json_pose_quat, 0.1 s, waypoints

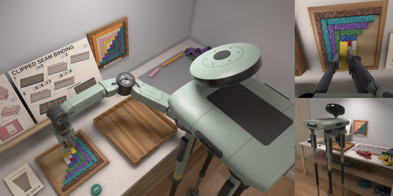R 518 532 113, -1 -1 -100, -2 100 -1, 21. Base. Camera -230 635 1203, 52 -42 -74, -61 -79 2
{"arm": {"position": [0.518, 0.532, 0.113], "rotation": [0.004, 0.008, -1.000, 0.004], "gripper": 0.021}, "base": [0.000, 0.000, 0.000]}

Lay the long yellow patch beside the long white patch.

{"arm": {"position": [0.504, 0.596, 0.065], "rotation": [0.002, 0.030, -1.000, 0.000], "gripper": 0.011}}
